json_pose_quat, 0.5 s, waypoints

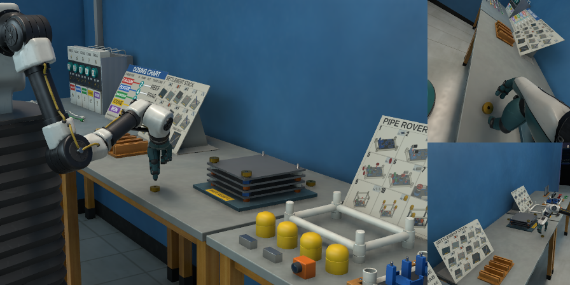R 411 -239 61, 0 0 -100, 69 72 0, 49, tips 15 15 124, 23 79 125, 7 79 125, -10 41 66, -21 39 59. Base. Camera -978 -1677 615, 74 63 -22, 65 -76 0
{"arm": {"position": [0.411, -0.239, 0.061], "rotation": [0.002, 0.373, 0.928, -0.001], "gripper": 0.049, "thumb": [0.015, 0.015, 0.124], "index": [0.023, 0.079, 0.125], "middle": [0.007, 0.079, 0.125], "ring": [-0.010, 0.041, 0.066], "little": [-0.021, 0.039, 0.059]}, "base": [0.000, 0.000, 0.000]}

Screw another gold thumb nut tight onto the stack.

{"arm": {"position": [0.411, -0.238, 0.014], "rotation": [0.001, 0.374, 0.927, 0.000], "ring": [-0.010, 0.041, 0.065], "little": [-0.021, 0.040, 0.059]}}
